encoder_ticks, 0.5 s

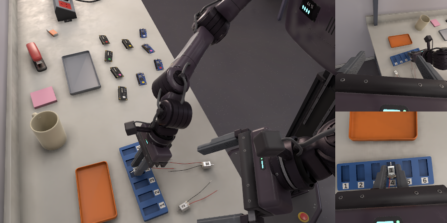R joints 44 4 -55 69 -37 -68 -93, 611 51 36, 51 2 -86, 5 -100 0, 18. L joints 23 77 -5 122 -63 -6 -77, 534 275 311, 67 -36 -65, -38 -92 12, 110. Torso joints 795. Camera 658 457 736, -21 -62 -76, -95 32 -1
2544,2093,1421,2833,1628,1278,986,18,2311,2919,1997,3434,1331,1984,1171,110,795

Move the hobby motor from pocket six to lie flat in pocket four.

2546,2093,1411,2824,1637,1289,985,10,2310,2919,1997,3434,1331,1984,1171,110,795
